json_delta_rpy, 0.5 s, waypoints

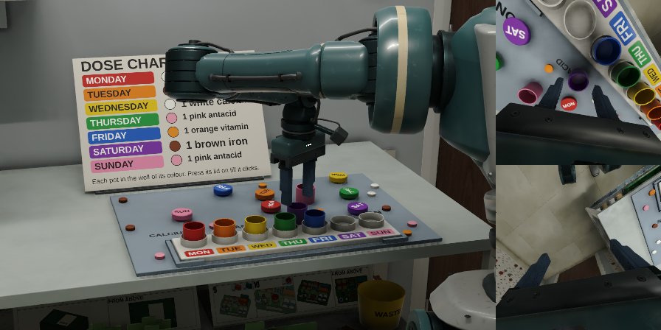R 396 -129 239, 0 0 -100, 0 100 0, 110. L 388 354 66, 0 0 -100, -79 61 0, 54. Base. Camera -1117 333 641, 94 7 -32, 8 -100 1

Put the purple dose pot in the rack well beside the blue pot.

{"left": {"position": {"x": 0.2, "y": -2.3, "z": -23.0}, "rotation": {"roll": -0.1, "pitch": -0.2, "yaw": 0.0}}, "base": {"forward": 0.1, "left": 0.1, "turn_left": 0.0}}
